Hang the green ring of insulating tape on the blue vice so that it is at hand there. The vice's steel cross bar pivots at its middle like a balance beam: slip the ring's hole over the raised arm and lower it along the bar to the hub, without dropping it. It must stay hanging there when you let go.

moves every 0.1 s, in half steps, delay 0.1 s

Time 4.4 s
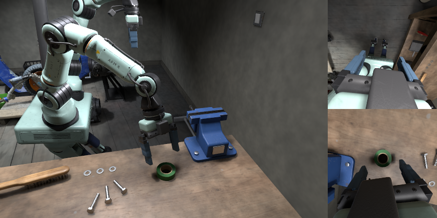C530 R502616371520594473419500441094e426530410 L464557500500600500523500403094e400521533

R512556481
R509542486
R504524491
hold
hold
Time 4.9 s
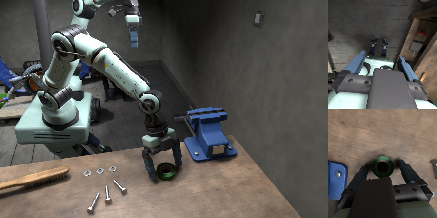C530 R504627367520594473419500441094e432535408 L464557500500600500523500403094e400521533

hold
R500500502500500500460
R500500500500500500460
R500500500500500500460
R500500500500500500460
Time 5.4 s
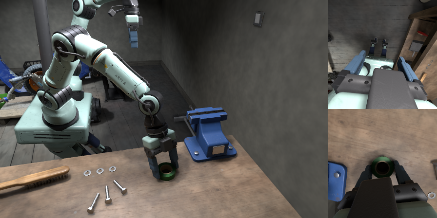C530 R504627367520594473419500441061e432535408 L464557500500600500523500403094e400521533

R500496502500500500490
R498478511500500500490
R497456521500502498490
R498432544503506493500
R502418561505512486500
